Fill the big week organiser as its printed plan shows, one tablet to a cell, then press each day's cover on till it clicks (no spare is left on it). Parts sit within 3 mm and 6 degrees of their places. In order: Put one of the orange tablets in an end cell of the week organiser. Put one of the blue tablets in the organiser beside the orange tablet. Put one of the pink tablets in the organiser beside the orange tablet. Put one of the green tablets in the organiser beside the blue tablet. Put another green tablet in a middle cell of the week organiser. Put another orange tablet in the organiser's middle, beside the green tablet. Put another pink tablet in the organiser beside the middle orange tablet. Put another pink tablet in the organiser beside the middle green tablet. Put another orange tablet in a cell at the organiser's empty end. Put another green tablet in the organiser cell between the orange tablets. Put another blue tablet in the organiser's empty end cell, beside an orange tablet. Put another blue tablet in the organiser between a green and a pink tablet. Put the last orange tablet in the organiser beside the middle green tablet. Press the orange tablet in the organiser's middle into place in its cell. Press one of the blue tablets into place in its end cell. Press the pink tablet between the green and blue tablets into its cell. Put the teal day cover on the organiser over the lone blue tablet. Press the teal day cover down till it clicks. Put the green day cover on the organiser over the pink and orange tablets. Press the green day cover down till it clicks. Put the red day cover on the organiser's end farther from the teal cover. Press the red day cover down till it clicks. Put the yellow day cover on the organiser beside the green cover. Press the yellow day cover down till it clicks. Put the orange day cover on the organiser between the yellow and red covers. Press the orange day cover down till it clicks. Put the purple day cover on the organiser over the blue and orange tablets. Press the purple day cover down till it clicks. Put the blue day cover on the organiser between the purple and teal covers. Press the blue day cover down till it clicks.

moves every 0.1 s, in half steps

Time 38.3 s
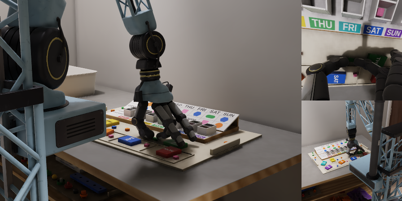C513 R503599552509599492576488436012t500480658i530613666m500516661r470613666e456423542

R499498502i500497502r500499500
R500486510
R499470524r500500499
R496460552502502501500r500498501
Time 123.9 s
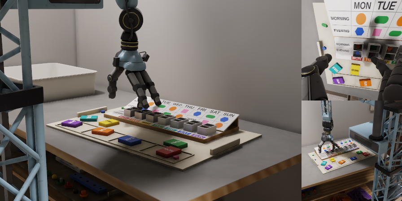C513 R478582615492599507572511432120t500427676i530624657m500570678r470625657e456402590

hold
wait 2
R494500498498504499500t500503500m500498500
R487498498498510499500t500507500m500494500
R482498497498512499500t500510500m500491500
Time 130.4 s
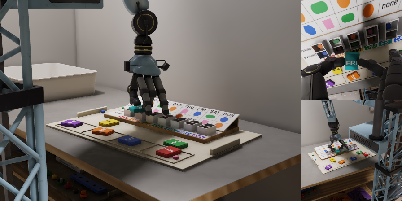C513 R495585591496599489550492414034t500470657i530611668m500527660r470611668e450410595

R623498452500466500500e600504482
R612502456500468500500
R595506463500472500500
R572510471500478497500
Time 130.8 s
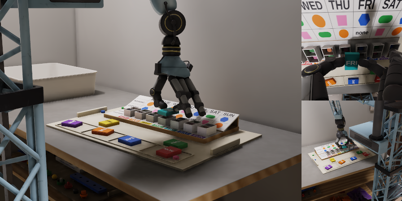C513 R515585583498599488567493426034t500470657i530611668m500527660r470611668e470411591

R547512480501486498500
R523514490
R510510497
hold
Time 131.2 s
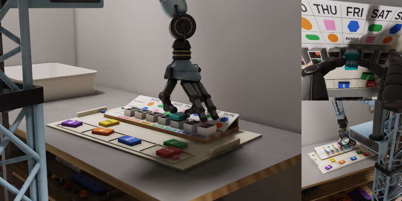C513 R524588580499599489573493432034t500470657i530611668m500527660r470611668e477413589

R500500500
hold
hold
hold
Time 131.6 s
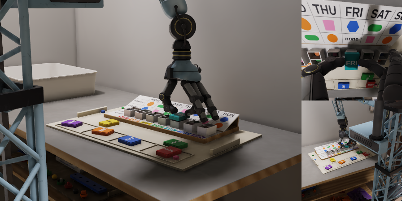C513 R524588580499599489573493432034t500470657i530611668m500527660r470611668e477413589

hold
hold
R500500500498498499500
R499502502
R499508502
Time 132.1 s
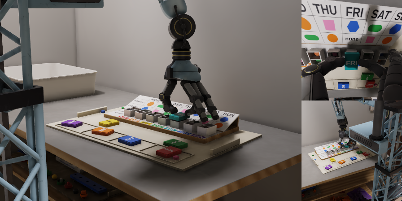C513 R524588580500599488573492432034t500470657i530611668m500527660r470611668e476414590

R500514500
R501514498
R500508500t500501500
Rm500499500
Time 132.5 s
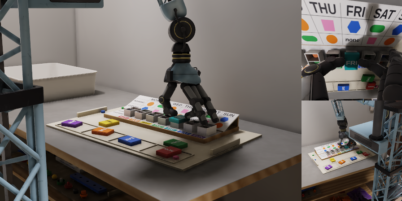C513 R524590580500599488573492433034t500470657i530611668m500527660r470611668e477416590

R500500500t500499500m500501500
hold
Rt500498500m500502500
Rt500497500i500505496m500503500r500505496
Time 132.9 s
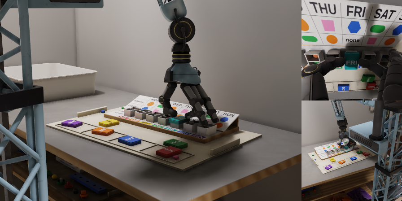C513 R524590580500599488573492433036t500469658i530611668m500528660r470611668e477416590

Ri500509493r500509493
Ri500510492r500510492
Ri500508494r500508494
hold
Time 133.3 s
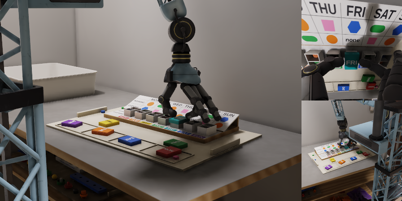C513 R524590580500599488573492433040t500467657i530621660m500530660r470621660e477416590

hold
R500490500
R502480497
R509480484504500495500i500500499
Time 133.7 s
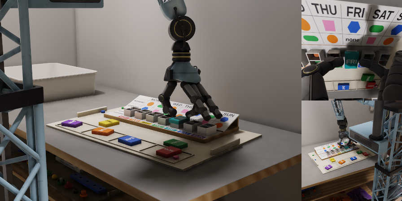C513 R524588580500599488573492433040t500467658i530623658m500530660r470623658e476414590

R520490470506500489500i500501499r500501499
R525498464504498488500i500502498
R521502468503498490500i500505496
R512508481503500492500r500501499
